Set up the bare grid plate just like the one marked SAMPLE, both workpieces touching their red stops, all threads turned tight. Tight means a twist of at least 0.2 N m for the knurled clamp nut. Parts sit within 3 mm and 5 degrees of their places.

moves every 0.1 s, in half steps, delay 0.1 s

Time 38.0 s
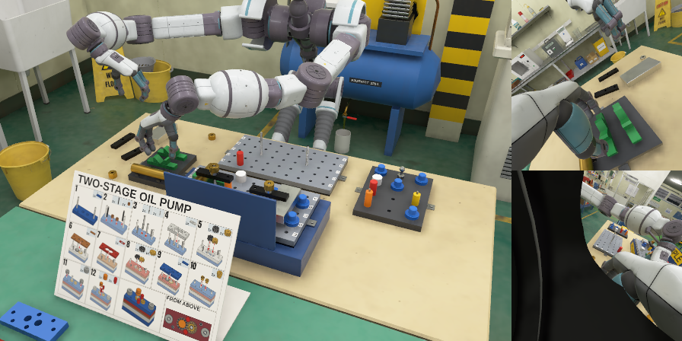C534 R388682647505599513592500461074t522511654i534605655m509605655e378659751 L422702580500600500591500459061t521483653i534402655m509401654e543663616

L500526500e505500496
L499530498e504504498
L500524500e504508498
L500514500
hold
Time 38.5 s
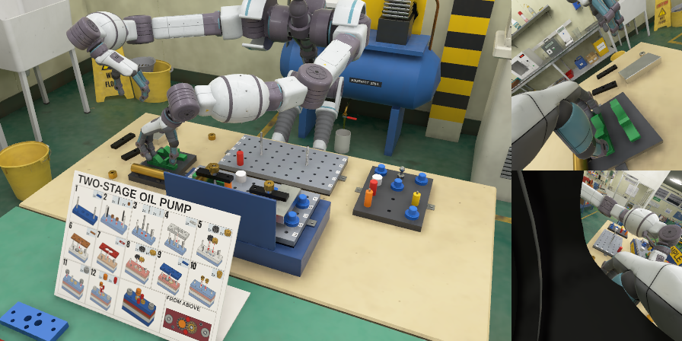C534 R388682647505599513592500461074t522511654i534605655m509605655e378659751 L422708580499600500591501459061t521483653i534402655m509401654e544664616

L500500500
hold
Lt500497500i500502500m500502500
Lt500494500i500505500m500505500
Lt500494500m500505500
Lt500495500i500505500m500505500
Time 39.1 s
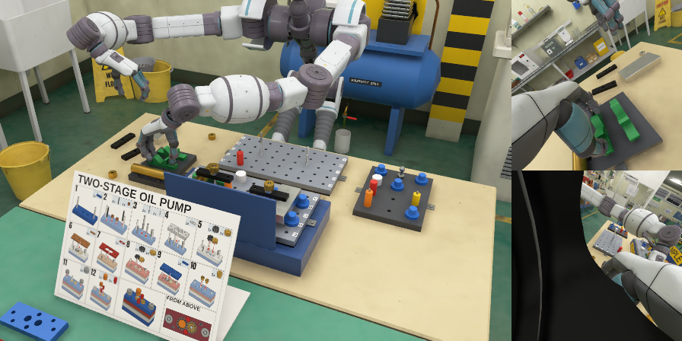C534 R388682647505599513592500461074t522511654i534605655m509605655e377659751 L422708580499600500591501459054t521479653i534405655m509405654e544664616

Lt500496500i500505500m500505500
Lt500496500i499500500m500501500
Lt500501500i500499500m500499500
Lt500494499i500504499m500503499
Lt501488498i500508499m499508498
Lt501482496i499511498m499511497
L500498500
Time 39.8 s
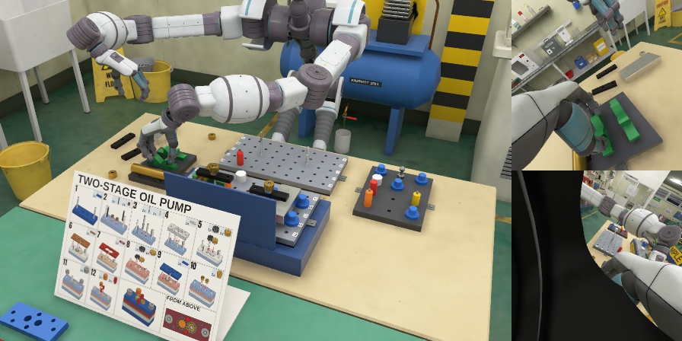C534 R388682647505599513592500461074t522511654i534605655m509605655e377659751 L422708580499600500591501459046t521474653i534409654m509408654e544664616

L500486500t501482497i499510499
L500468500
L500446500
L505428502
L529422506
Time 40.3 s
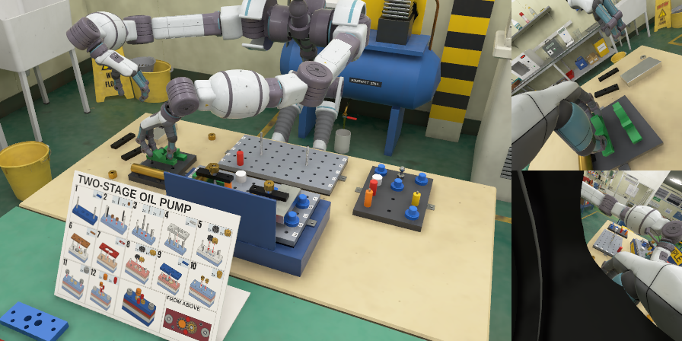C534 R388682647505599513592500461074t522511654i534605655m509605655e378659751 L422701580499600500591501459044t521474653i534410655m509409654e544662616

L560430510e572474469
L589450511e605490460
L608468514e621504461
L616486517e626516468
L614492517e623516476
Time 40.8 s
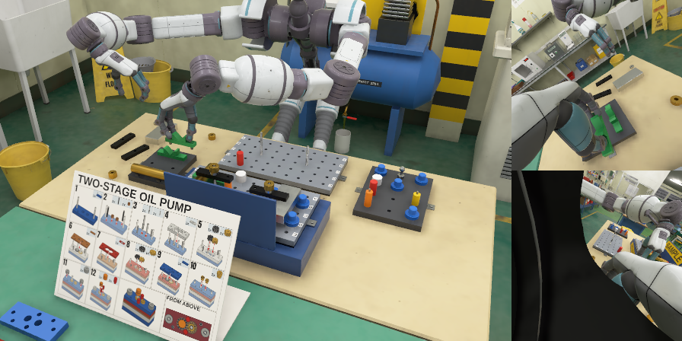C534 R388682647505599513592500461074t522511654i534605655m509605655e377659751 L438688583499600499591501459044t521474653i534410655m508409654e563658608

L615498519e620518484
L615500519e617516490
L617500518e616514497
L614502517e614512502
L609510516
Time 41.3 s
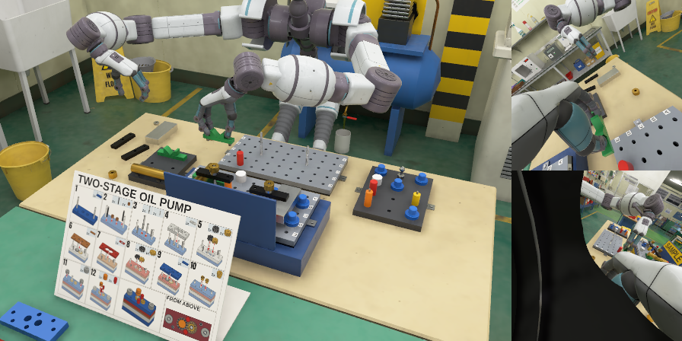C534 R388682647505599513592500461074t522511654i534605655m509605655e377659751 L471687587499600499591501459044t521474653i534410655m508409654e595662603

L598526516
L567546511
L534558506e537528509
L511558504e516524506
L504544500e506518504
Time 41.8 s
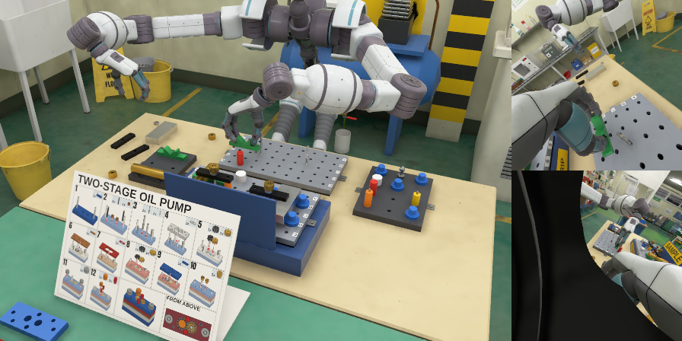C534 R389682647505599513592500461074t522511654i534605655m509605655e377659751 L489696590499600500591501459044t521474653i534410655m508409654e616668606

L501524502
hold
L500498500
L500498500t503481496i498510498m500509498
hold
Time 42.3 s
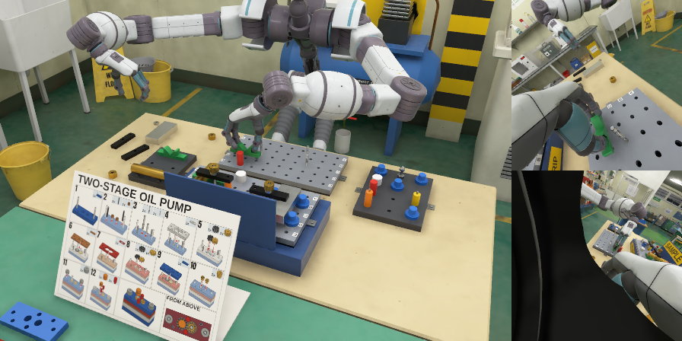C534 R388682647505599513592500461074t522511654i534605655m509605655e378659751 L489702590499600500591501459044t521474653i534410655m508409654e617671606

L500500500504498498500
L497502499505496497500
L497504499t501480496i500510498m500511497
L498504501
L501504502
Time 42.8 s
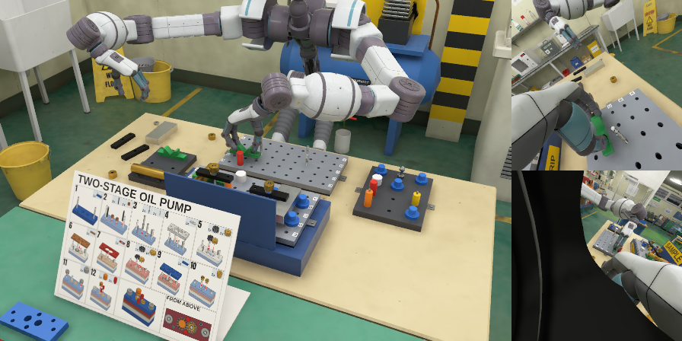C534 R388682647505599513592500461074t522511654i534605655m509605655e378659751 L489703590500600503592501461043t522474653i534411655m509409655e616671606

L501506502
L502508499
L500510500
L500512500
L501512502
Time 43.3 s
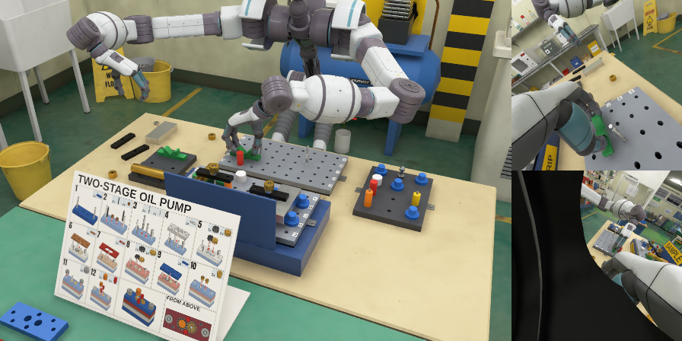C534 R388682647505599513592500461074t522511654i534605655m509605655e378659751 L489706590500600503592501461044t522474653i534410655m509410655e617673606

hold
L500502500
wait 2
Lt501484497i499509498m500507498
Lt500495499i499503499m500502499
Lt500501500i500499500m500499500
L501496502
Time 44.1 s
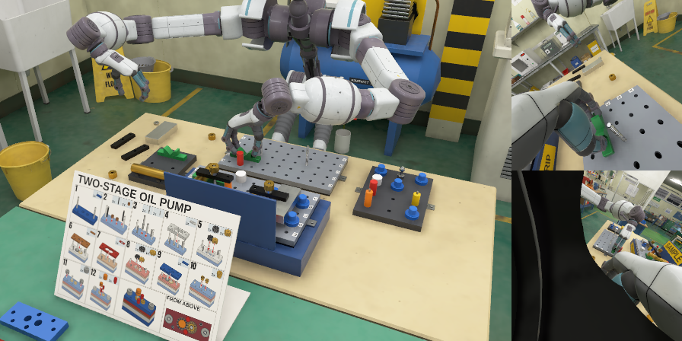C534 R388682647505599513592500461074t522511654i534605655m509605655e378659751 L489707590500600503592501461046t521476653i534410654m509410654e617674607

L502482499i500499500m500499500
L498466501t500501500i500499500m500499500
L483454501t500503500i500497500m500497500e479474492
L461454503t500506500i500494500m500494500e462470489
L433466503t500506500i500493500m500493500e437474488
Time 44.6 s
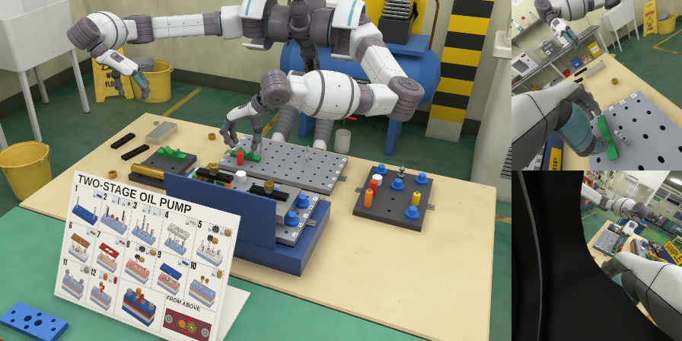C534 R389682647505599513592500461074t522511654i534605655m509605655e378659751 L487700590500600503592501460051t521478654i534407655m509406655e615671606

L407480504m500496500e411484489
L391492507498502501500i499498500e399488492
L386496507e397488497
L388500506e395490502
L388500506496500502500e395490507
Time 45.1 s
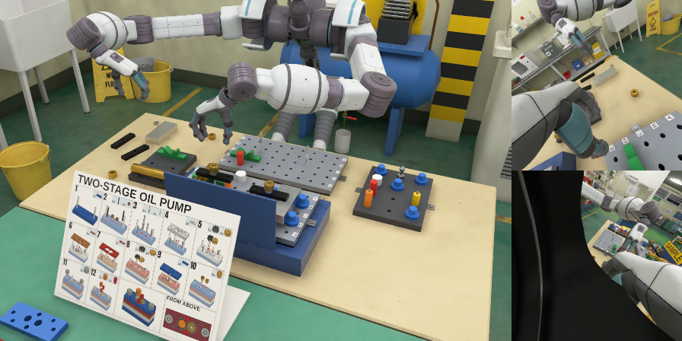C534 R388682647505599513592500461074t522511654i534605655m509605655e377659751 L461696592500600503591501460062t521483654i533401655m509401655e592666604

L389502508e395490511
L391502507497502504500t500499500e398490517
L403506505
L420514504496500502500
L445528501
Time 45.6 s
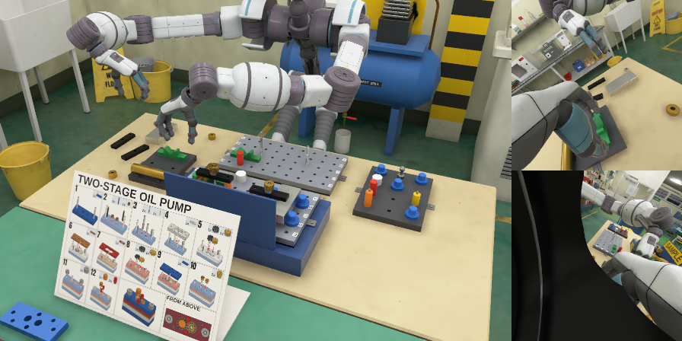C534 R388682647505599513592500461074t522511654i534605655m509605655e377659751 L436696594500600502591501459061t521483654i533401655m509401655e565663608

L467536500
L487528500
hold
hold
hold
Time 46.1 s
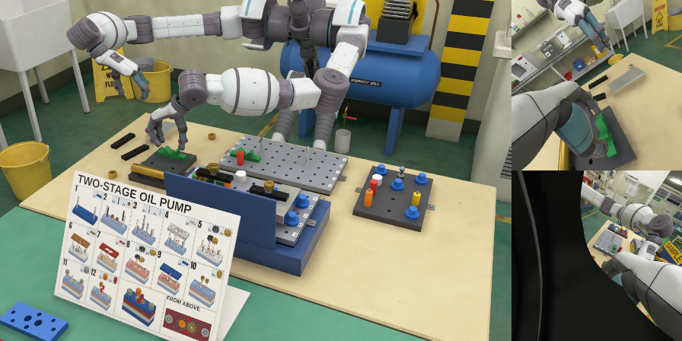C534 R388682647505599513592500461074t522511654i534605655m509605655e377659751 L428702594499600501591501459061t521482654i533401655m509401655e557666610

L502512499
L502524499
L502528499
L500522500e504506500
L501514502
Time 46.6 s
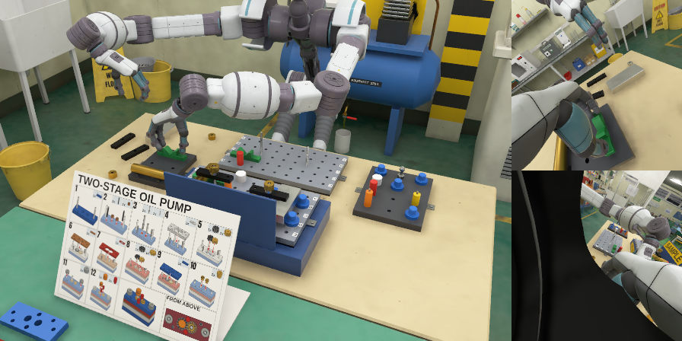C534 R388682647505599513592500461074t522511654i534605655m509605655e377659751 L428706594499600501591501459061t521482654i533401655m509401655e557668610

hold
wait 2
Lt500498500i500502500m500502500
Lt500495500i500505500m500505500
Lm500505500
Lt500495500i500505500m500505500
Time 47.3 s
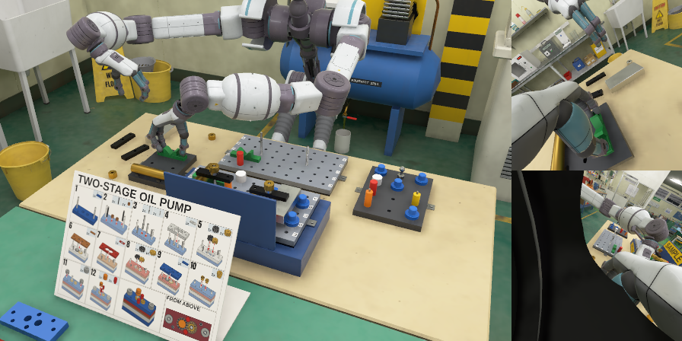C534 R388682647505599513592500461074t522511654i534605655m509605655e377659751 L428707594499600501591501459057t521481654i533403655m509403655e558668610

Lt500496500i500505500m500505500
Lt500496500i500505500m500501500
Lt500496500i500499500m500499500
Lt500496499i500502499m500503499
Lt501490498i500506499m500507498
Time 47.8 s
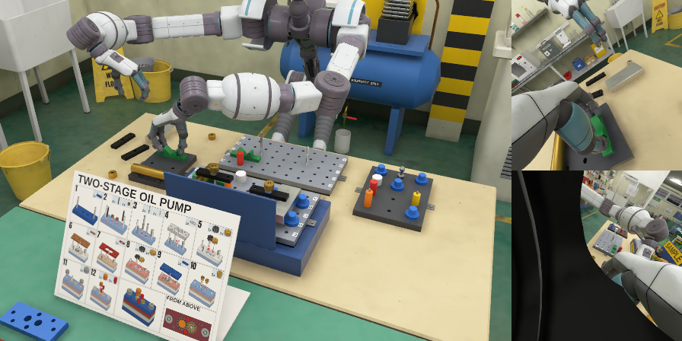C534 R388682647505599513592500461074t522511654i534605655m509605655e377659751 L428707594499600501591501459048t522475654i533407655m509407655e558668610

Lt501484496i499510498m500511497
L500498500t501483496i499510498
L500486500t501482496i499510498m500511497
L500470500
L500450500
L503434501
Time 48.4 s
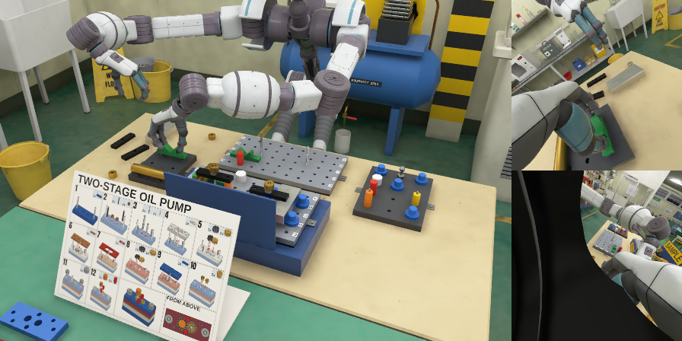C534 R388682647505599513592500461074t522511654i534605655m509605655e377659751 L428704594499600501591501459045t522474653i534409654m509409654e558667610

L510418502e505456496
L522412505e518452492
L544416510e542458485
L569428514e566470480
L587442517500500500500e587482479
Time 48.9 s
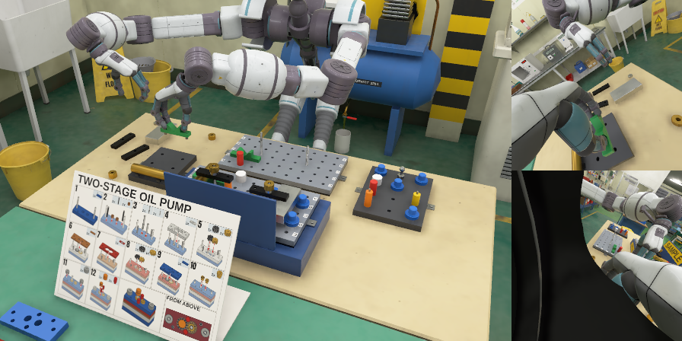C534 R388682647505599513592500461074t522511654i534605655m509605655e378659751 L435684596499600500591501459045t522474653i534409654m509409654e561657608

L600458520e597494481
L603474523e599504485
L606484523e603506489
L606494523e603508494
L606500523e603510498
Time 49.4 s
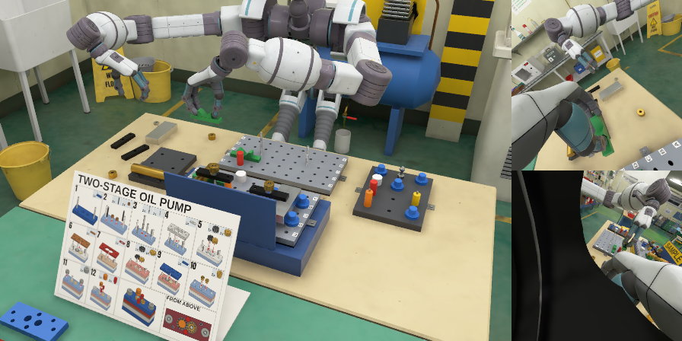C534 R388682647505599513592500461074t522511654i534605655m509605655e378659751 L461676601499600499591501459045t522474653i534409654m509409654e587656603

L606508523e601516504
L605514522e604518509
L601526522e599522513
L593542520e592530517
L574560516503500496500e575536518
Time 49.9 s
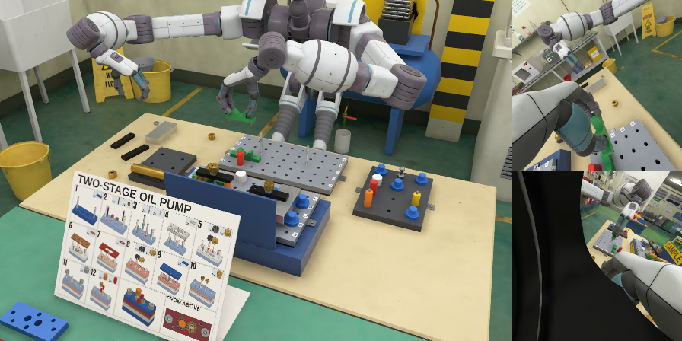C534 R388682647505599513592500461074t522511654i534605655m509605655e378659751 L488680606498600499591501459045t522474653i534409654m509409654e614660605

L554572512e557538518
L529574506e537536514
L512568503e518534509
L503554501e507526506
L499540503e504518505
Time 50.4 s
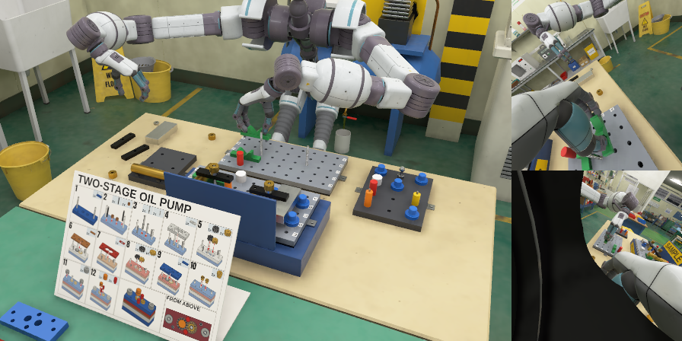C534 R388682647505599513592500461074t522511654i534605655m509605655e377659751 L498698608500600500591500459045t522474653i534409654m509409654e628669608

L498522501e501510502
L500506500e500500500
hold
hold
L500498500501502502500
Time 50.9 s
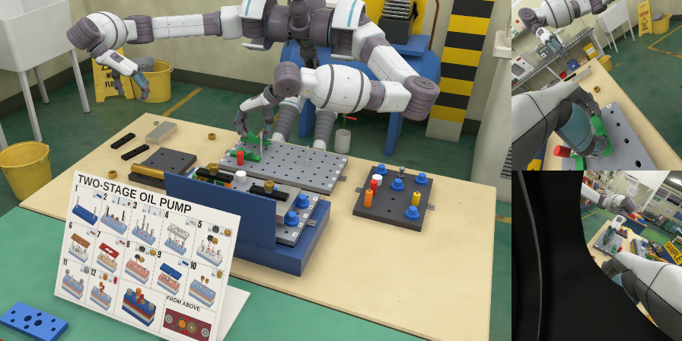C534 R388682647505599513592500461074t522511654i534605655m509605655e378659751 L497702608500600501591500459045t522474653i534409654m509409654e629672609

L500500500
L500502500
L501504502
L501504502
L500506500
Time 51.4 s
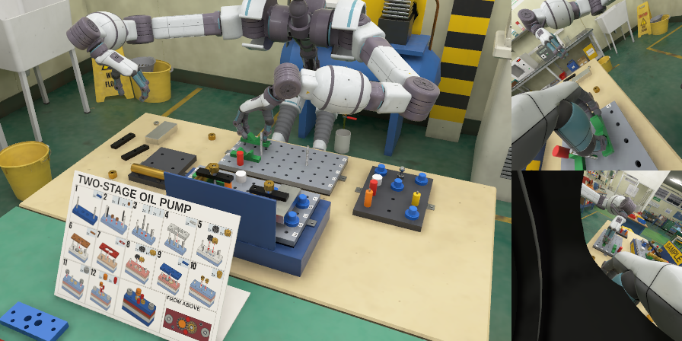C534 R388682647505599513592500461074t522511654i534605655m509605655e377659751 L497703608499600501591501458045t522474653i534409654m509409654e629672609

L500508500
L500510500
L500512500
L500512500
L501508502
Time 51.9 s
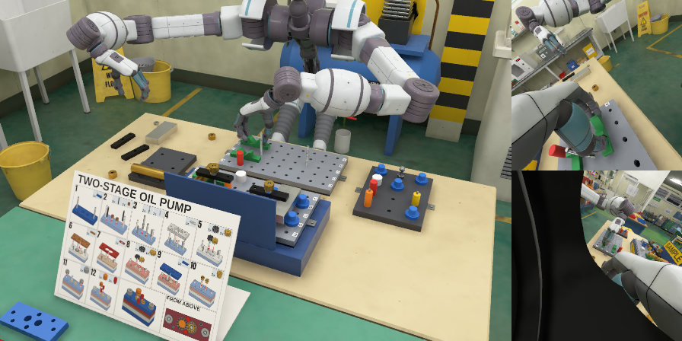C534 R388682647505599513592500461074t522511654i534605655m509605655e378659751 L497707608499600501591501458045t522474653i534409654m509409654e629674609

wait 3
L500500500t501491499i499505500m500505499
L500498500t499500500i500501500m500501500
Lt500501500i500499500m500499500
L500494500
L500480500t500500499i500499500m500499500
L502464499t500501500i500499500m500499500
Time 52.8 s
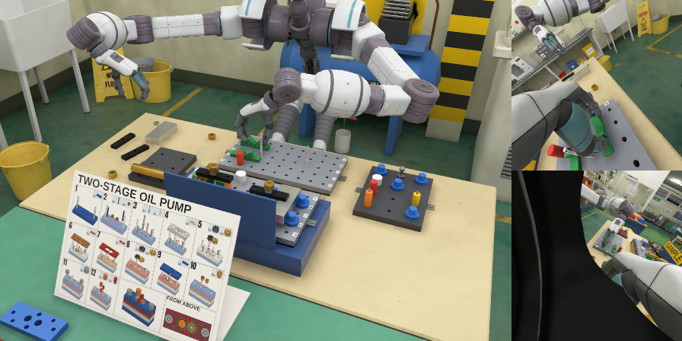C534 R388682647505599513592500461074t522511654i534605655m509605655e378659751 L497707608499600501591501458048t522476653i534408654m509407655e629674610

L505446496499498503500t500504500i500496500m500496500
L513434490500494500500e510464498
L533426476500492500500i500498500e525458502
L552426460500490500500e539460508
L569440446500488500500e553470515
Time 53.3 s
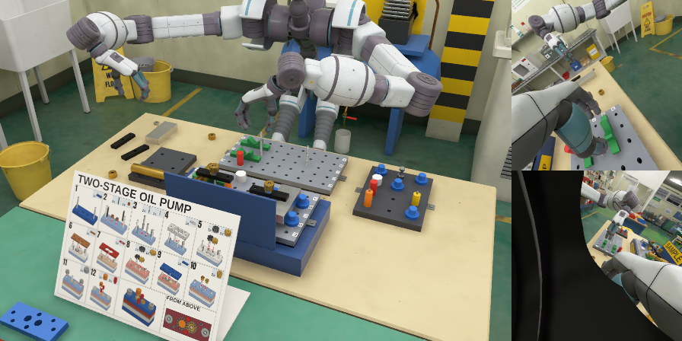C534 R388682647505599513592500461074t522511654i534605655m509605655e378659751 L500692606499600500592501461056t522480653i534404654m509403655e631667609

L580456436502486499500e558478519
L587470431502484499500e562486524
L589478430499484498500e561488527
L590486432499482498500e557490527
L591492431499482498500e555490527
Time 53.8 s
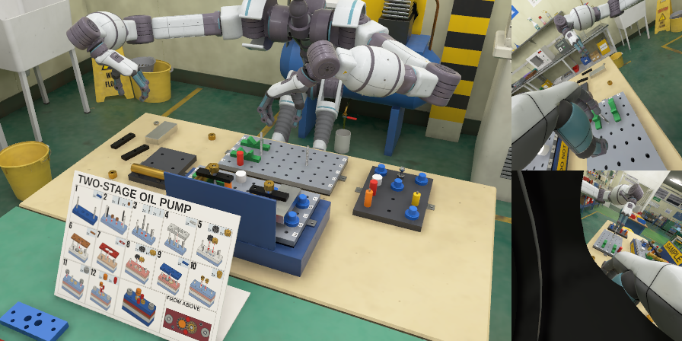C534 R388682647505599513592500461074t522511654i534605655m509605655e378659751 L519682591498600501596502472056t522480653i534404654m509403655e647662614

L591496429499482498500e550494527
L591498429500482500500e548494528
L591500429502480499500i500499500e547496529
L592500428499480498500e538496524
L591502429499482498500e532496522
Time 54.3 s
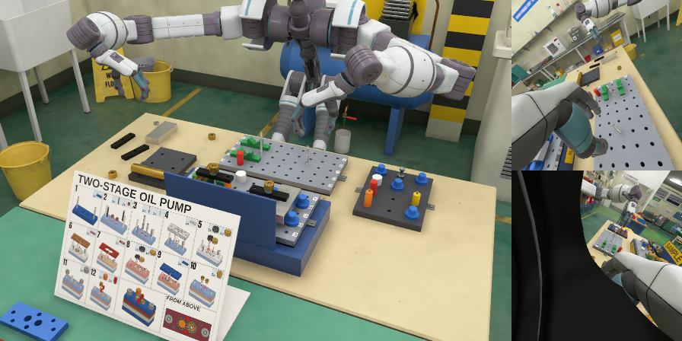C534 R388682647505599513592500461074t522511654i534605655m509605655e377659751 L545680571498600501600502490056t522480653i534404654m509403655e660660622

L591506429499482498500e530498521
L591510429499484498500e526496519
L589516430499484498500e524498518
L586526433499486498500e518504514
L580536439499486498500e515508513
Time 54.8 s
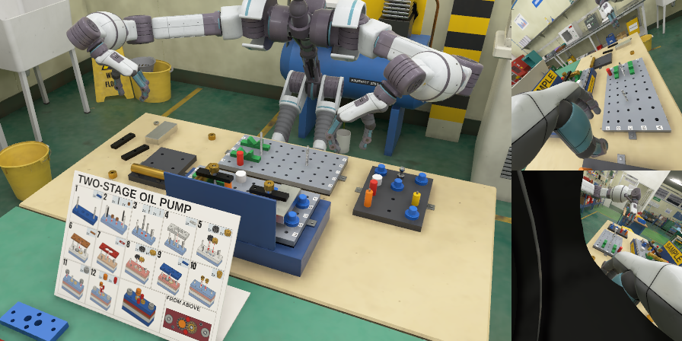C534 R388682647505599513592500461074t522511654i534605655m509605655e377659751 L568682552499600501600501506056t522480653i534403654m509403655e668660627

L563552451499488498500e511514510
L545560464499492498500e512514512
L526560479499494498500
L511550490
L502530499
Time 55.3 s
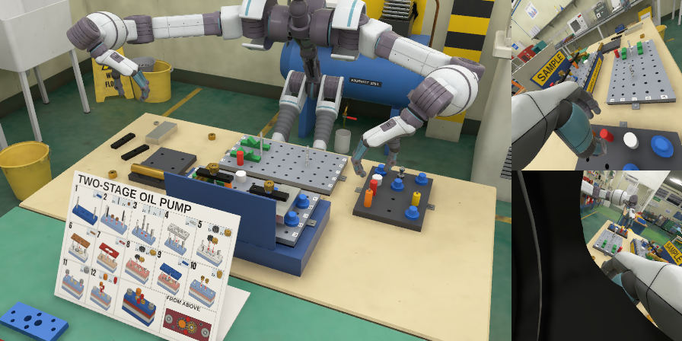C534 R388682647505599513592500461074t522511654i534605655m509605655e378659751 L583695540499600501599501515056t522480653i534403654m509403655e671663630

hold
hold
L500500500
L500504500t500498500i500502500m500502500
L502514499498498501500t500495500i500505500m500506500
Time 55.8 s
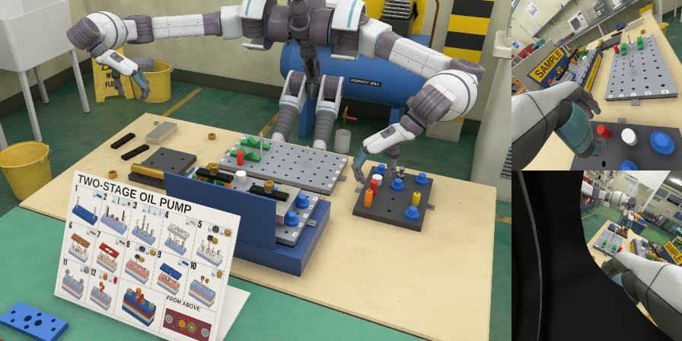C534 R388682647505599513592500461074t522511654i534605655m509605655e378659751 L583699539500600501599500516056t522480653i534403654m509403655e671665630

L502526499t500492500i500508500m500509500
L502530499t500496500i500505500m500505500
L500528500t500497500i500505500m500505500
L500516500t500497500i500504500
hold
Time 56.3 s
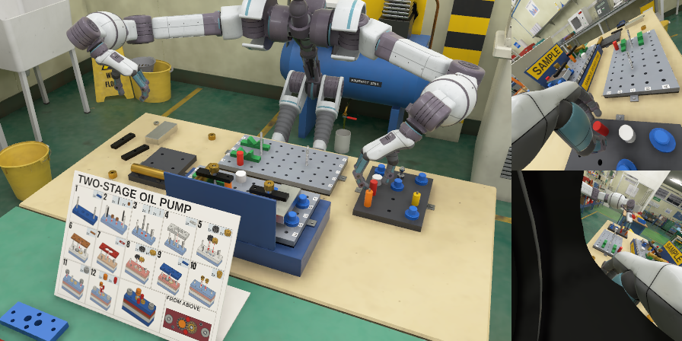C534 R388682647505599513592500461074t522511654i534605655m509605655e378659751 L584704539499600500599501517042t522474653i534411654m509411655e672667631

Lt500501500i499500500
Lt500496499i500502499m500503499
Lt500499500i500501500m500502500
Lt500496500i500503500m500505500
Li500503501
Lt499496500i500504500m500505500
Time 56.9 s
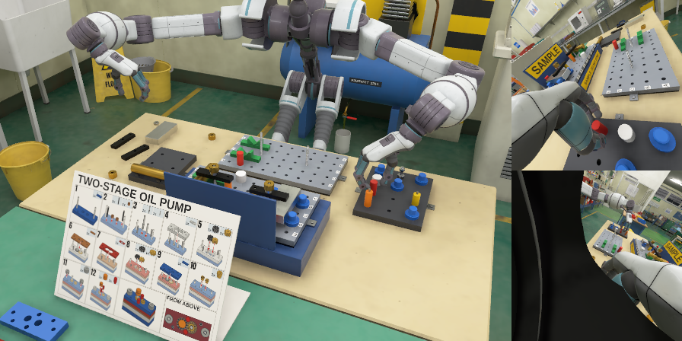C534 R388682647505599513592500461074t522511654i534605655m509605655e377659751 L584705539499600500599501517034t522470653i534415654m509416654e672667631

Lt499497500i500504500m500505500
Lt500497500i500505500m500505500
Lt500497500i500504500m500505500
Lt500496500i500505500m500505500
Lt500496500i500505500m500505500
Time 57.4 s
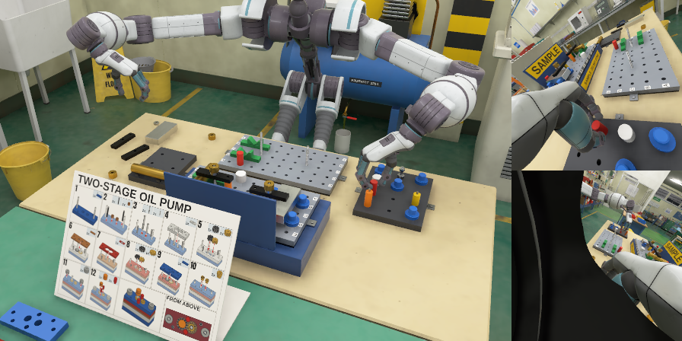C534 R388682647505599513592500461074t522511654i534605655m509605655e377659751 L584705539499600500599501517022t521465653i534422655m509424655e672667631

Lt500496500i500505500m499500500
Lt500501500i500505500m500499500
Lt500498499i500501499m500503499
Lt501492498i499503498m500506498
Li499502499
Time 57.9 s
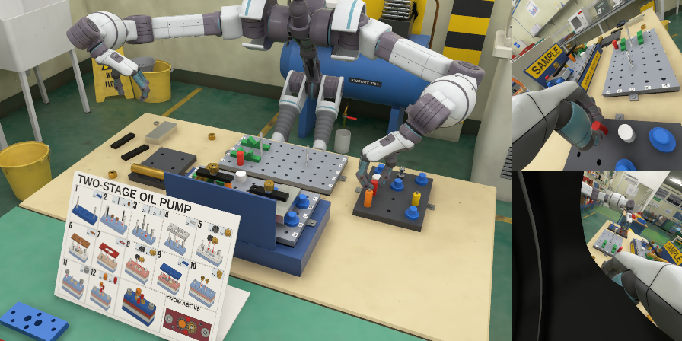C534 R388682647505599513592500461074t522511654i534605655m509605655e378659751 L584705539499600500599501517016t521463653i534427655m509426655e672667631

Lt501491498i499503499
L500488500t501490498i499504499m499505498
L500474500i499505499
L493456503500498500500t501489497i499506498m500506497
L484448508500492500500m500506498e502478499
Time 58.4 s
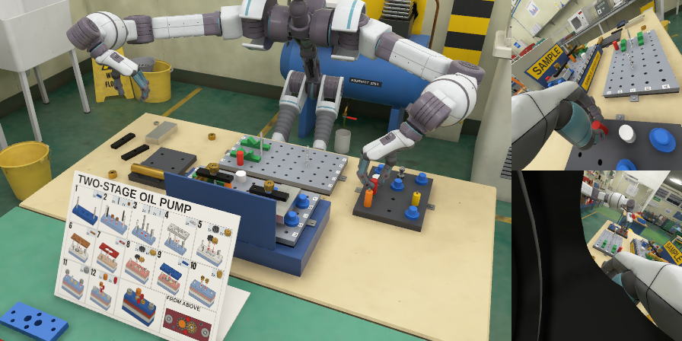C534 R388682647505599513592500461074t522511654i534605655m509605655e377659751 L584703539499600500599501517013t522460653i533427655m509428654e672666631

L458454515500486500500t501488497i499507498m500507498
L434464524500480500500t501487496i499507498m499507497
L415480531500474500500t501485496i499508498m499508497
L407488532498468501500
L402496537498466501500e485490487
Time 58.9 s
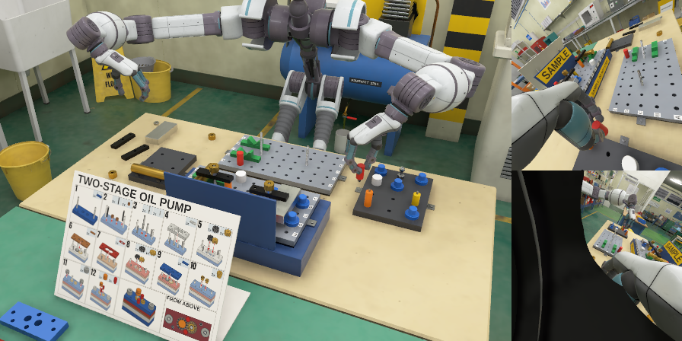C534 R388682647505599513592500461074t522511654i534605655m509605655e377659751 L571693544500600500595500531012t522460653i534428655m508429655e671663630

L404498536498466501500
L410500533498468501500
L417506530499472503500
L430516526501478502500
L448524520500486500500e477504484
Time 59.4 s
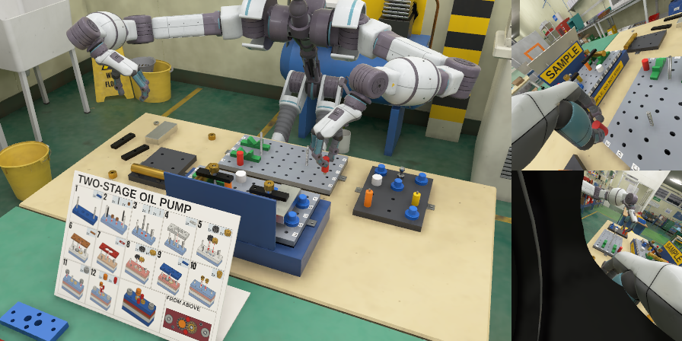C534 R388682647505599513592500461074t522511654i534605655m509605655e378659751 L547693553499600500582501557011t522460653i534428655m508429655e665662625

L470530512500492500500e490504493
L487530506498496501500
L499520503
L502508499
L500500500
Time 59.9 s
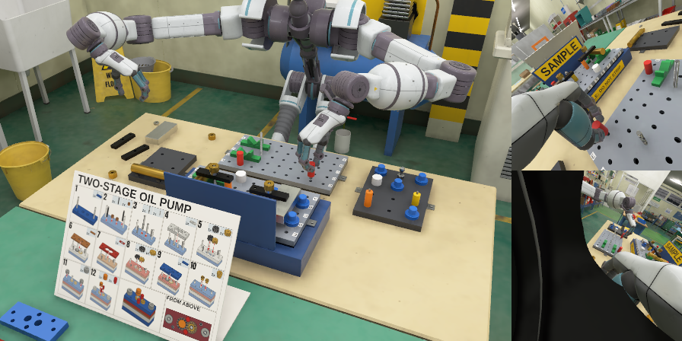C534 R388682647505599513592500461074t522511654i534605655m509605655e377659751 L540700556499600500577501563011t522460653i534428655m508429655e662664623

hold
hold
L500500500
L499502503501500502500
L499504503
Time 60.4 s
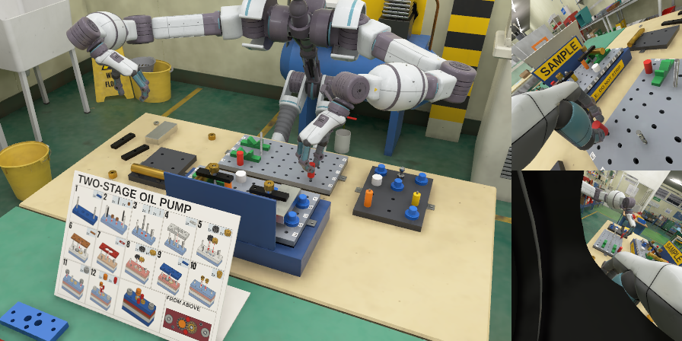C534 R388682647505599513592500461074t522511654i534605655m509605655e378659751 L539700556499600499578501563011t522460653i534428655m508429655e662664623

L498504501
L500506500
L500508500
L500510500t500486496i498508497
L500512500
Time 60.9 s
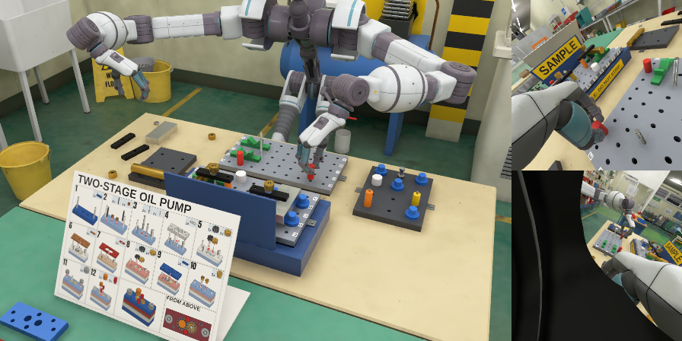C534 R388682647505599513592500461074t522511654i534605655m509605655e378659751 L539702556498600500577501563011t522460653i534428655m508429655e662665623

L500514500
L500514500
hold
hold
hold
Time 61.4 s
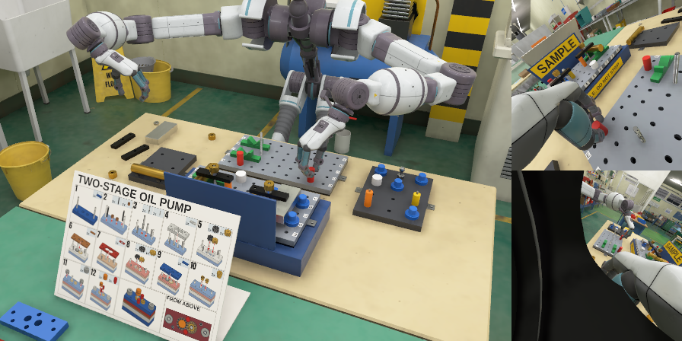C534 R388682647505599513592500461074t522511654i534605655m509605655e378659751 L539704556498600500577501563011t521460653i534428655m508429655e662666624

Lt500489497i499506498m500505498
Lt500496499i500502499m500502499
L498500501t500501500i500499500m500499500
L498496501
L500482500t500501500i500499500m500499500
L502464499i500499500m500499500
L510446493t500502500i500497500m500497500
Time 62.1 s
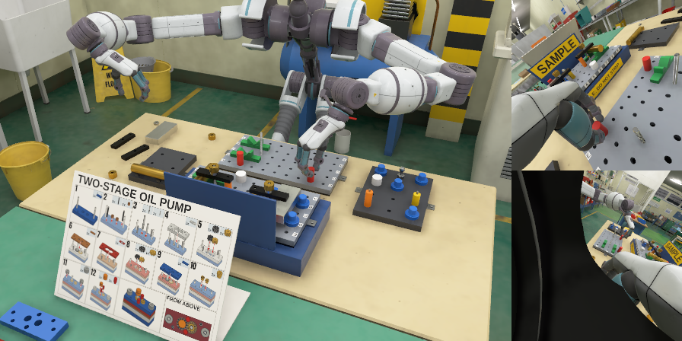C534 R388682647505599513592500461074t522511654i534605655m509605655e378659751 L539703556499600500578501563015t521463653i534426655m508428655e662666624

L523442483t500506500i500492500m500491500e504474500
L548448462t500508500i500490500m500488500e511474506
L569462446e518482511
L586478433t500502500m501496500e519490513
L591492429t500499500e517498512
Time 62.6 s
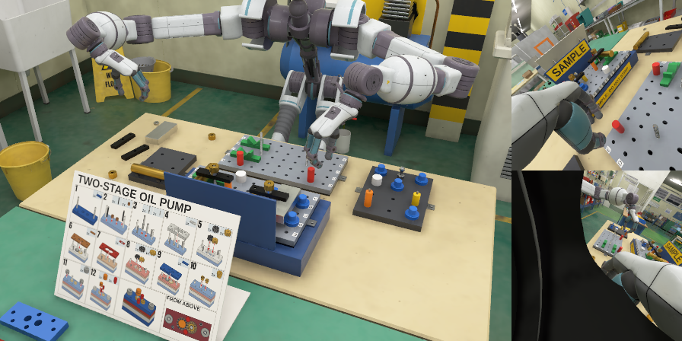C534 R388682647505599513592500461074t522511654i534605655m509605655e377659751 L548690549498600500578502563033t521470653i534416655m508416655e664660625

L589498430e513498509
L586502433501500497500e511500508
L578506440e507498506
L566514447
L545526464
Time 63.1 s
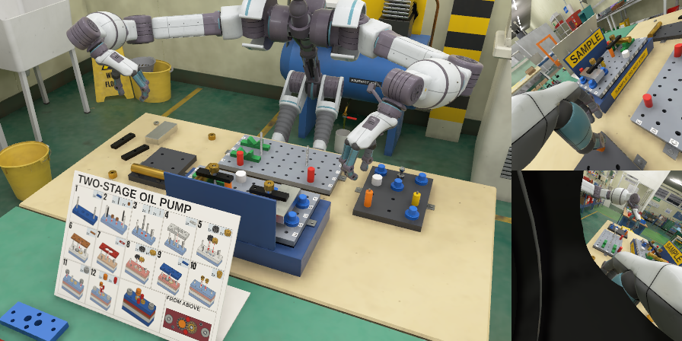C534 R388682647505599513592500461074t522511654i534605655m509605655e377659751 L570690531499600501578501563033t521469653i534415655m509415655e668660627

L526536479
L511526490
L504510498
hold
hold
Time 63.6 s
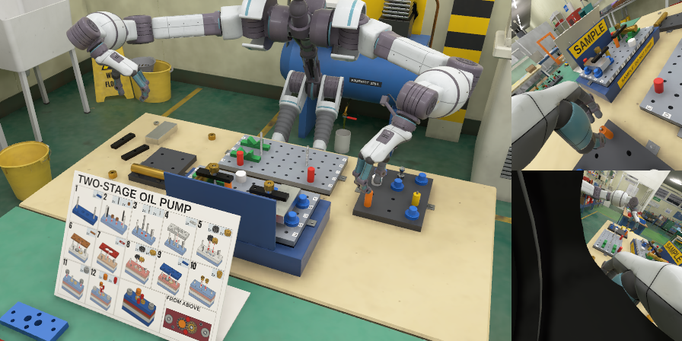C534 R388682647505599513592500461074t522511654i534605655m509605655e378659751 L577695525499600500578500563033t521469653i534415655m509415655e668662627

L498512501
L500526500
L501532502
L500528500
L500524500
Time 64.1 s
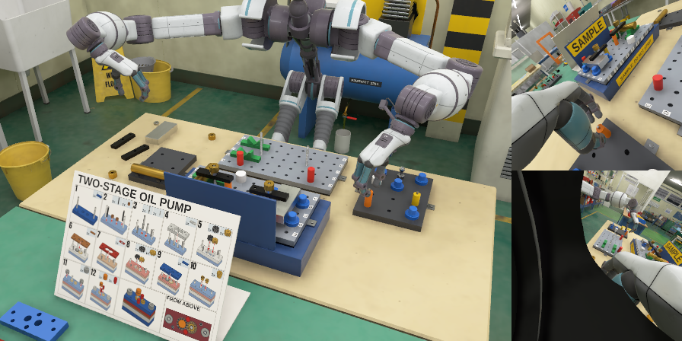C534 R388682647505599513592500461074t522511654i534605655m509605655e377659751 L577699526499600500578500563033t521469653i534415655m509415655e669663628

L500520500
L500512500
hold
hold
hold
